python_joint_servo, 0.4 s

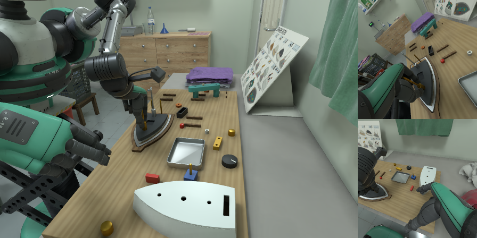R joints 145 105 -120 125 -76 68 -144, 418 -288 153, -17 57 -80, 98 2 -20, 96, tips 15 -9 124, 23 102 126, 7 103 125, -10 40 66, -21 39 60. L joints 128 -13 -120 77 119 -103 172, 441 -44 73, 3 5 -100, 11 -99 -4, 4, tips 15 -33 125, 15 -60 126, 6 -43 75, -10 -40 66, -21 -39 59. Torso joints 172. Base. Camera 669 -533 364, -21 85 -48, 98 21 -4
right.servo_j([2.532, 1.833, -2.093, 2.190, -1.325, 1.181, -2.511])
right.gripper.move(0.096)
right.move_thumb(0.015, -0.009, 0.124)
right.move_index(0.023, 0.102, 0.126)
right.move_middle(0.007, 0.103, 0.125)
right.move_ring(-0.010, 0.040, 0.066)
right.move_little(-0.021, 0.039, 0.060)
left.servo_j([2.235, -0.235, -2.100, 1.340, 2.071, -1.803, 3.011])
left.gripper.move(0.004)
left.move_thumb(0.015, -0.033, 0.125)
left.move_index(0.015, -0.060, 0.126)
left.move_middle(0.006, -0.043, 0.075)
left.move_ring(-0.010, -0.040, 0.066)
left.move_little(-0.021, -0.039, 0.059)
torso.move(0.172)
base.move(0.000, 0.000, 0.000)

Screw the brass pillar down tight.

right.servo_j([2.530, 1.830, -2.097, 2.187, -1.326, 1.177, -2.512])
right.move_index(0.024, 0.103, 0.126)
right.move_middle(0.006, 0.103, 0.125)
left.servo_j([2.127, -0.064, -1.915, 1.629, 1.610, -1.825, 2.733])
left.gripper.move(0.000)
left.move_thumb(0.017, -0.056, 0.115)
left.move_index(0.020, -0.034, 0.115)
left.move_middle(0.007, -0.043, 0.072)
left.move_ring(-0.010, -0.040, 0.064)
left.move_little(-0.021, -0.039, 0.057)
